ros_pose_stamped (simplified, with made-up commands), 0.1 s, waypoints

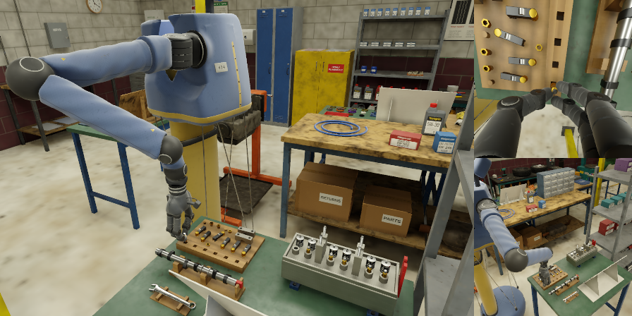R 370 -533 56, 0 0 -100, 23 -97 0, 0, tips 0 -11 176, 15 15 178, -15 7 177. Camera 1124 -1098 763, -59 70 -41, 77 64 -2
pose: {position: {x: 0.3700, y: -0.5333, z: 0.0555}, orientation: {x: -0.993, y: -0.118, z: -0.001, w: 0.002}}
gripper: {position: 0.0000}
thumb: {thumb_x: 0.0000, thumb_y: -0.0112, thumb_z: 0.1763}
index: {index_x: 0.0152, index_y: 0.0146, index_z: 0.1785}
middle: {middle_x: -0.0152, middle_y: 0.0069, middle_z: 0.1767}

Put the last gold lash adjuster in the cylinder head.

pose: {position: {x: 0.3999, y: -0.5225, z: 0.1036}, orientation: {x: -0.993, y: -0.119, z: -0.001, w: 0.005}}
thumb: {thumb_x: 0.0000, thumb_y: -0.0067, thumb_z: 0.1739}
index: {index_x: 0.0152, index_y: 0.0083, index_z: 0.1762}
middle: {middle_x: -0.0152, middle_y: 0.0067, middle_z: 0.1765}
